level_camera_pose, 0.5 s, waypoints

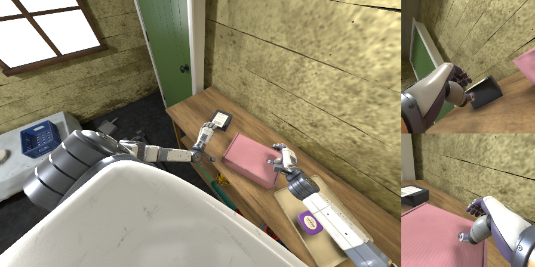R 363 615 312, -20 82 53, 48 -39 79, 59, tips 15 9 124, 21 83 125, 4 84 125, -12 84 122, -28 86 109. L 85 673 513, 43 46 77, -22 89 -41, 25, tips 15 -27 124, 21 -67 125, 4 -67 126, -13 -68 121, -28 -70 109. Base. Head 36 54. Camera 754, 0 81 58, 100 0 0
R591654328480582553548461579059t500500500i500500500m500500500r500500500l500500500 L521668378543546577478589459025t500500500i500500500m500500500r500500500l500500500 B500500500 E500500

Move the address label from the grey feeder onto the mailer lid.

R606651334471579554546462580058r500499500 L521668378543547577478588459024m500500499r500499500
